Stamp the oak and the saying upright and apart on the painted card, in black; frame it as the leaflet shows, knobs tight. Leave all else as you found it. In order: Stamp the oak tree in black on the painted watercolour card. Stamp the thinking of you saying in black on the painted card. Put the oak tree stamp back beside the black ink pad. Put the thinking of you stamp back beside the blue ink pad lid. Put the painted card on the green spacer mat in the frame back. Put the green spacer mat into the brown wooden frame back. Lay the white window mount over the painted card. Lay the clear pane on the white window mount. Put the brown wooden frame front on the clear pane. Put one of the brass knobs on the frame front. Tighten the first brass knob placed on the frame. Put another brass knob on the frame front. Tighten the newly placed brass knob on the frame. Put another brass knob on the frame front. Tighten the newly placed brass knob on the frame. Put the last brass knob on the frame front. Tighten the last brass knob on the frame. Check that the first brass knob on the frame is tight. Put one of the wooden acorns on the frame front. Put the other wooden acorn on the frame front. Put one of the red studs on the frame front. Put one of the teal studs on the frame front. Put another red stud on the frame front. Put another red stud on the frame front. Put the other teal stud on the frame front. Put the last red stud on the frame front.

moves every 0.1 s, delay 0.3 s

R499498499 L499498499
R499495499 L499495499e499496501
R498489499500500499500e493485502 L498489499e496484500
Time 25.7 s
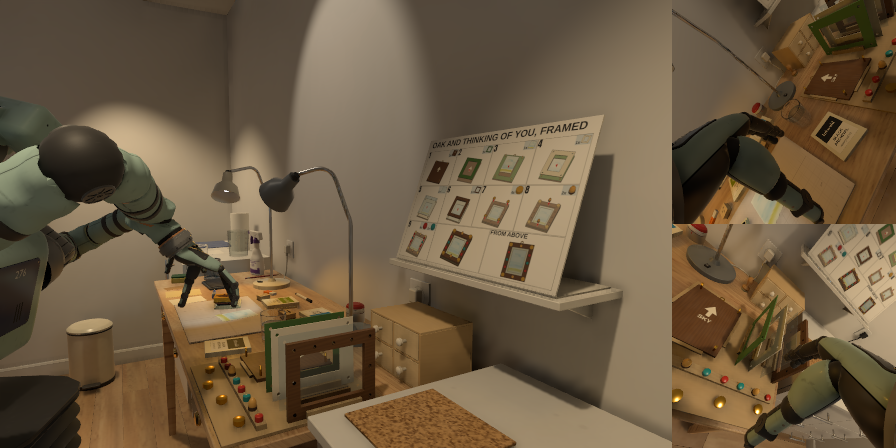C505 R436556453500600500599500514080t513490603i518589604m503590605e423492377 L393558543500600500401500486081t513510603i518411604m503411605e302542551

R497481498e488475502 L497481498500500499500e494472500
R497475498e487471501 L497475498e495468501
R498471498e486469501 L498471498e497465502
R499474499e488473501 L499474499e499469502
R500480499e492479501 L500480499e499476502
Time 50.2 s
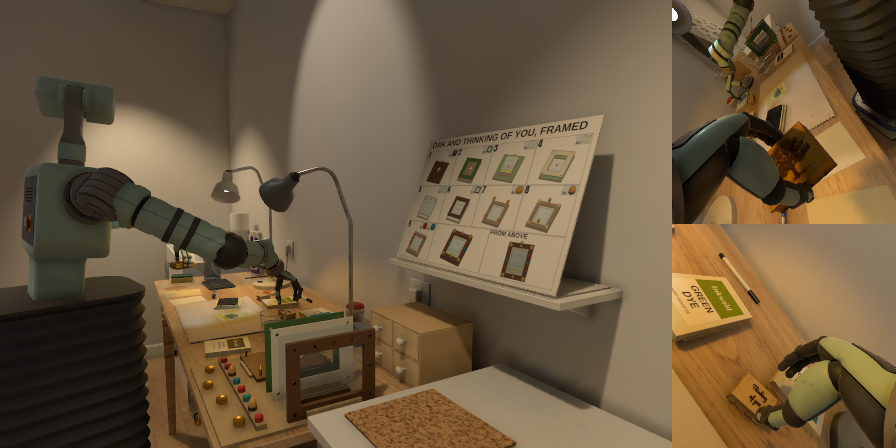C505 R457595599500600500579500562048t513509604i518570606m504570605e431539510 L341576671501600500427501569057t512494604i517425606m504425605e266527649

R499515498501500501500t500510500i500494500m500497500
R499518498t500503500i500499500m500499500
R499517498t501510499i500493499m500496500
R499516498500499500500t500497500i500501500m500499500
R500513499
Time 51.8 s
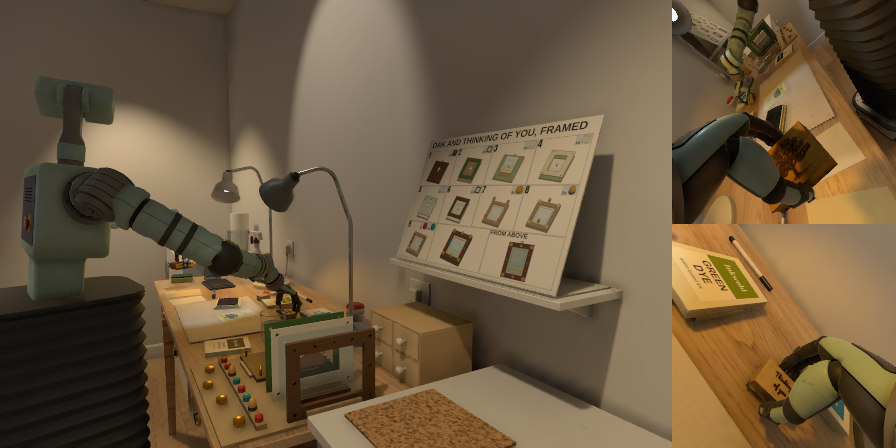C505 R457607599500600500578500562035t513516605i518563606m504564605e428544512 L341576671501600500427501569057t513494605i517425606m504425605e266527649

Rt500506499i500496499m500499499
Rt501514497i500491498m500497499
Rt502522494i499487496m500496498
Rt502522494i499486496m500494498
Rt502522494i499485496m500493498
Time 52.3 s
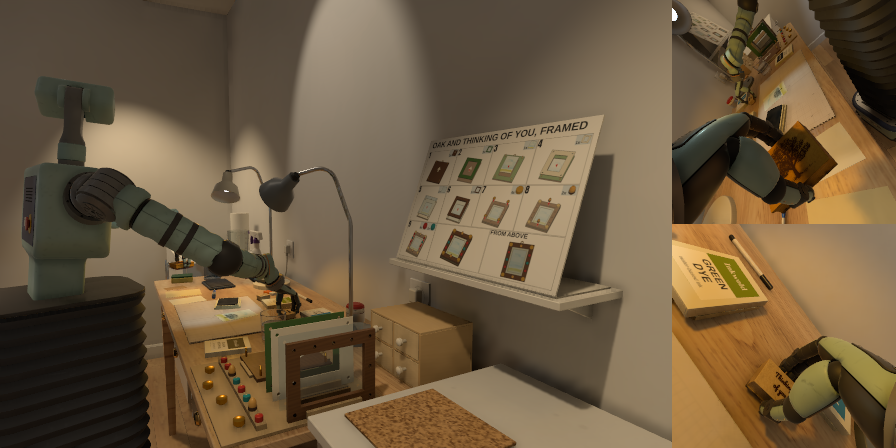C505 R457607598500600500578500562031t513516605i518559606m504560606e428544512 L341576671501600500427501569057t513494605i517425606m504425605e266527649

hold
hold
R498484499e505492499
R495470502500498500500e509487498
R483471509500494500500e505490503
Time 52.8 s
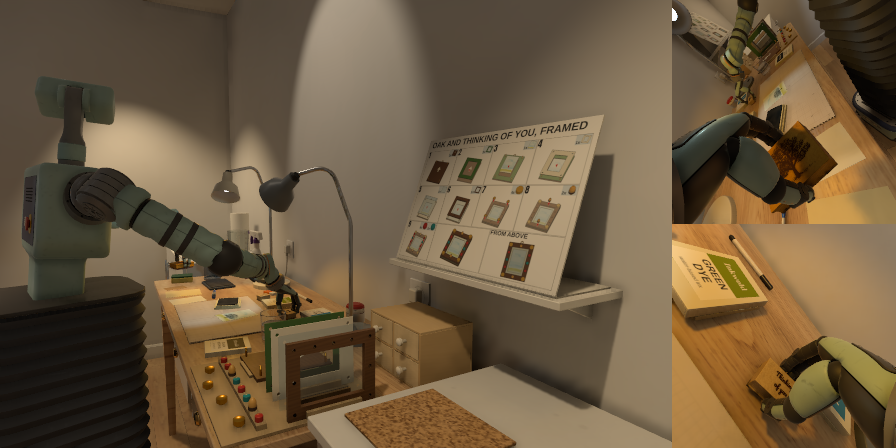C505 R457607599499600500578500562028t513518604i517559606m504560605e428544512 L341576671501600500427501569057t513494605i517425606m504425605e266527649

R469477518500491500500e500495511
R461485523500490500500e495499517 L500498499
R459492524500490500500e491502521
R458494525500490500500e489502523
R458495525500490501500e488502524
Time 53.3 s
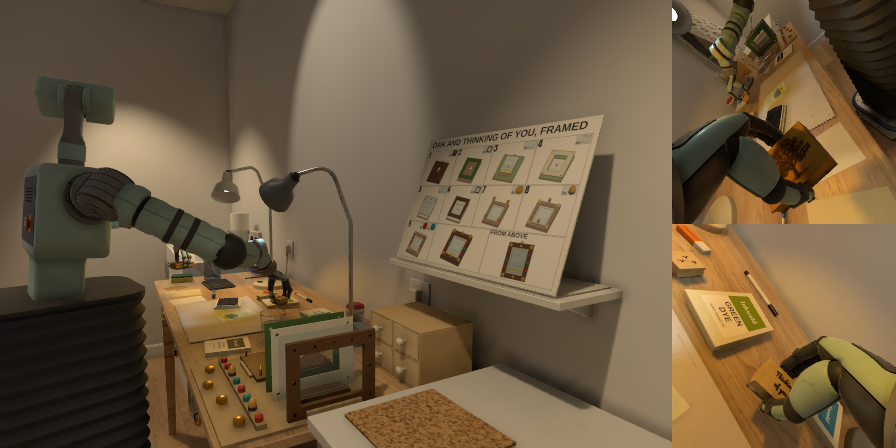C505 R445594606500600500570500571028t513518604i517559606m504560605e430540515 L341576671501600500427501569057t513494605i517425606m504425605e266527649

R458495525500490501500e487501525
R458495524501490500500e485500525
R458494524501490500500e484499525
R458494524500490500500e482498527
R458495524500490500500e481498527
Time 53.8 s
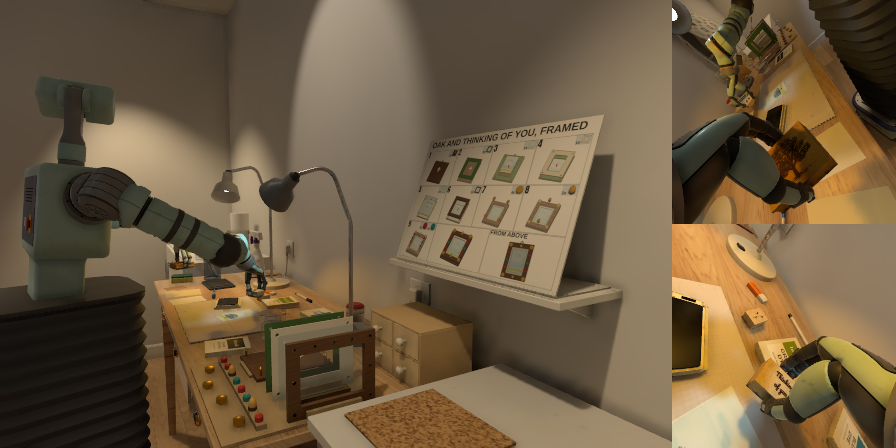C505 R421592621500600500555500584028t513518604i517559606m504560605e423541528 L342576671501600500427501569057t513494605i517425606m504425605e266527649

R461496523501491500500e480497525
R469500518501493500500
R478504512500495500500
R489503505
hold
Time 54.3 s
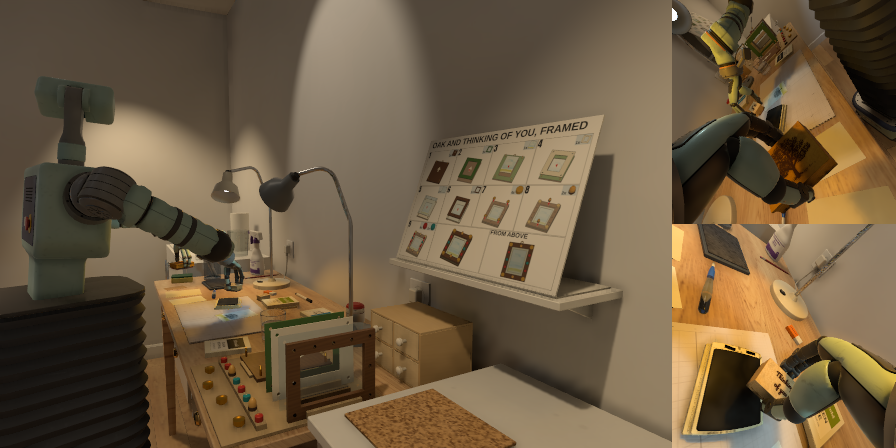C505 R400591634500600500540500592028t513518604i517559606m504560605e412540541 L341576671501600500427501569057t513494605i517425606m504425605e266527649

R500498498501500501500
hold
hold
hold
R498506497
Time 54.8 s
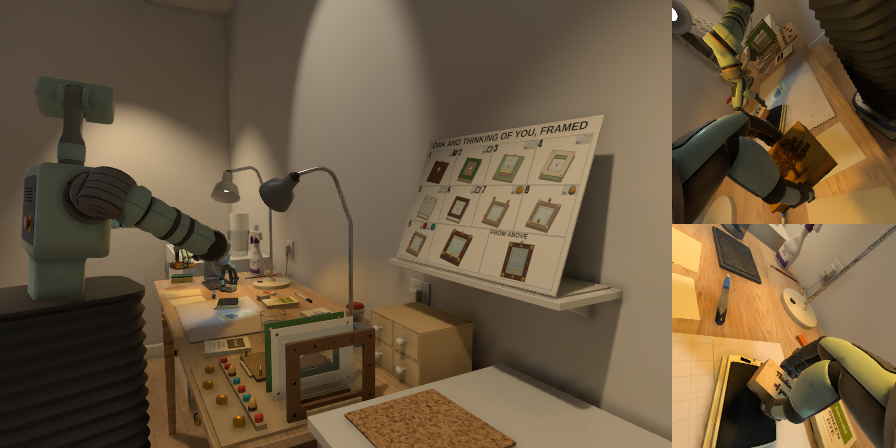C505 R397593636499600500538500593028t513518604i517559606m504560605e410540543 L342576671501600500427501569057t513494605i517425606m504425605e266527649

R497514496500499499500
R498516496
R499514497 Lt500478497m500509500
R500510498
R500507499
R500503499
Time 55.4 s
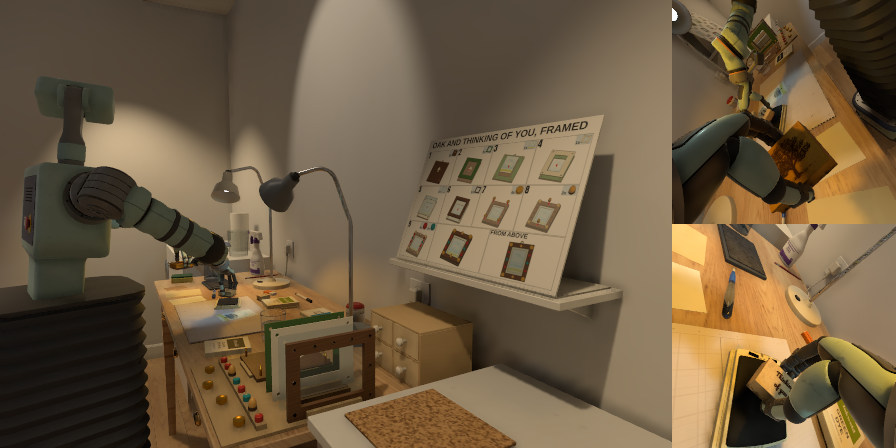C505 R396599635500600500537500593028t513518604i517559606m504560605e408543542 L341576671501600500427501569057t513494605i517425606m504425605e266527649

R500501498
hold
hold
hold
R500497498
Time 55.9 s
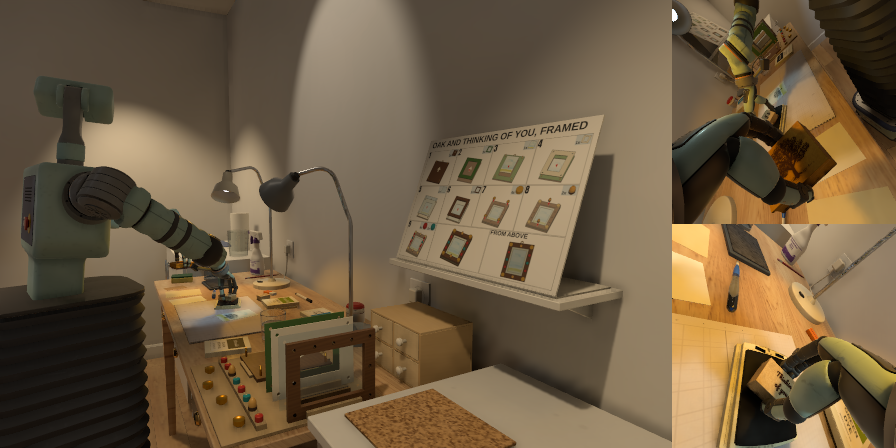C505 R396601635500600500537500593028t513518604i517559606m504559605e407544542 L341576671501600500427501569057t513494604i517425606m504425606e266527649

R501492497
R504482493500503500500
R510475486500507500500
R519482473500515500500e518501482
R528493461500522500500
R532498457500526500500
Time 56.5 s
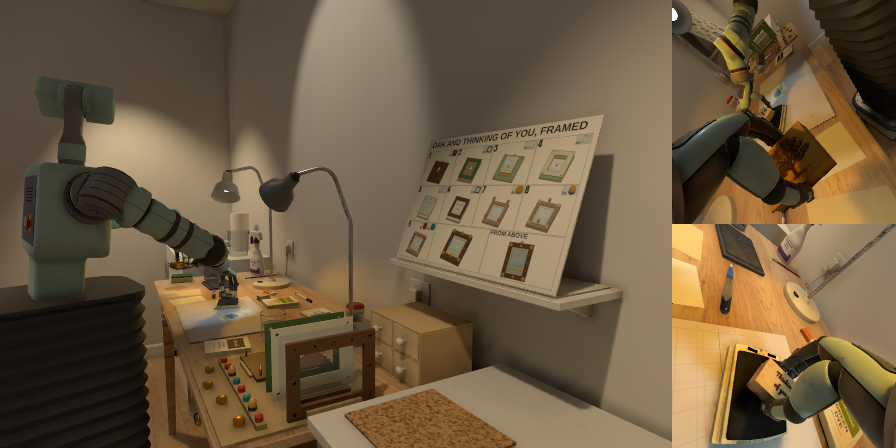C505 R399595632500600500542500591028t513518604i517559606m504559605e411543539 L342576671501600500427501569057t513494604i517425606m504425606e266527649

R532500459500526500500
R527500465499522500500
R520500473499516499500e504505485
R511500484499509499500
hold
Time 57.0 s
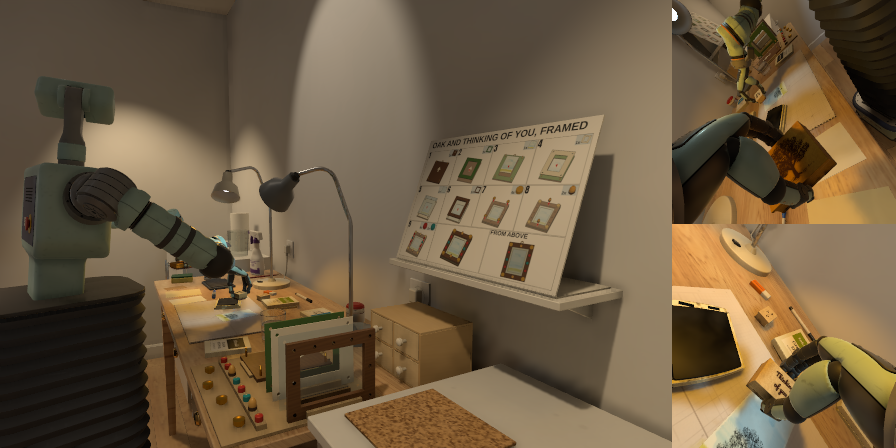C505 R415594612500600501577500564028t513518604i517559606m504559605e418550524 L342576671501600500427501569057t513494604i517425606m504425606e266527649

R501499498500501500500
hold
hold
hold
R499509498
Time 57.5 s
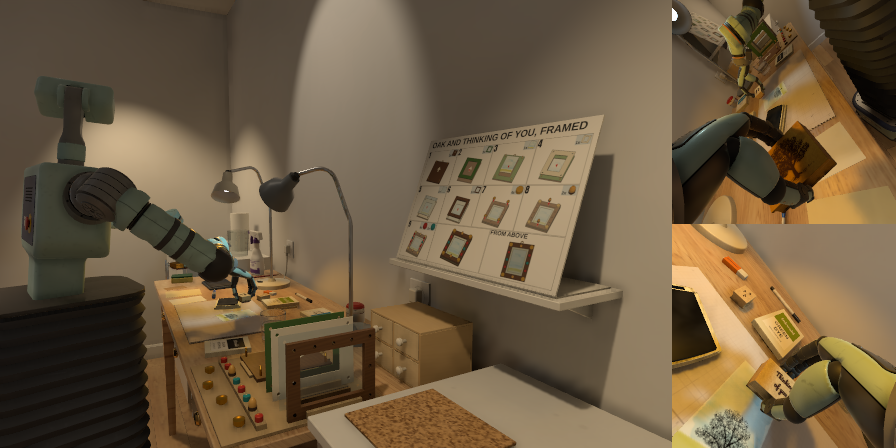C505 R418594608500600500582499558028t513518604i517559606m504559605e419550521 L341576671501600500427501569057t513494604i517425606m504425606e266527649

R499519498
R499521498499500500500
R500519498 Lt502478497i500513499m500509499
R500514498
R500509498
hold
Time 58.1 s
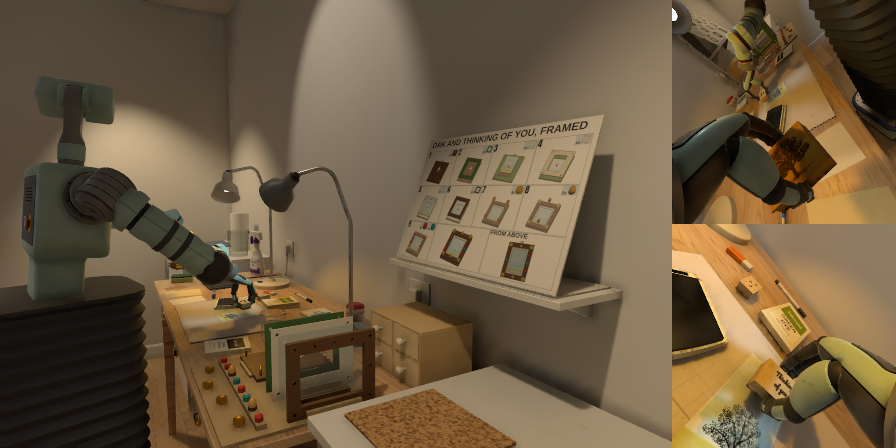C505 R418603608500600499582500558028t513518604i517559606m504559605e417552521 L341576671501600500427501569057t513494604i517425606m504425606e266527649

R500502498
hold
R500502499
hold
hold
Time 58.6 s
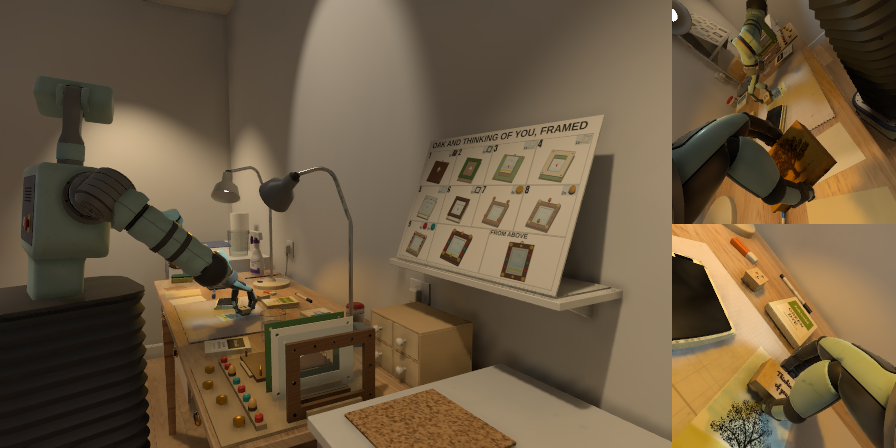C505 R418606608500600500582500558028t512518604i517559606m504559605e416553521 L341576671501600500427501569057t514494604i518425605m503425606e266527649

R500498498 L512502490500504501500
R500493498 L526506481500508501500
R505481498e508493500 L535507475500511500500
R511471496e513488497 L539508471500513499500t500479498
R526477492500499500500 L540508469501514499500
R542488489500498500500 L540508469501514500500
